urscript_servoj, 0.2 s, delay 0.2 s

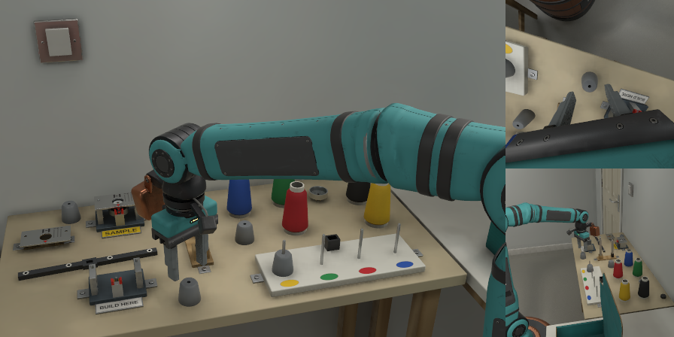R joints -21 0 109 0 72 8, 603 203 78, 0 0 -100, -21 98 0, 54. Camera -184 581 734, 74 -48 -47, -54 -84 1
servoj([-0.3584, -0.0043, 1.8974, -0.0005, 1.2501, 0.1481])
rq_move(129)

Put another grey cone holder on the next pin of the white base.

servoj([-0.3580, -0.0013, 1.9109, 0.0026, 1.2314, 0.1485])
